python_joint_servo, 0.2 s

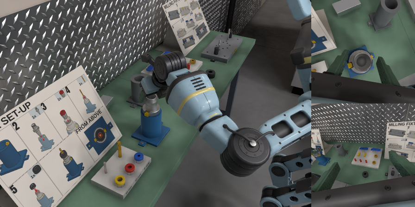R joints 56 101 25 136 -78 57 35, 401 -282 424, 83 38 -40, 41 -91 -1, 110. L joints 100 63 -52 98 -96 79 -1, 596 360 173, 46 -28 -84, -52 -85 0, 62. Torso joints 369. Base. Camera 198 1066 739, 38 -71 -59, -88 -48 1
right.servo_j([0.974, 1.756, 0.441, 2.371, -1.359, 1.003, 0.619])
right.gripper.move(0.110)
left.servo_j([1.746, 1.106, -0.902, 1.714, -1.676, 1.372, -0.012])
left.gripper.move(0.062)
torso.move(0.369)
base.move(0.000, 0.000, 0.000)

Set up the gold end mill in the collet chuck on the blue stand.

left.servo_j([1.809, 1.110, -0.884, 1.713, -1.698, 1.446, 0.089])
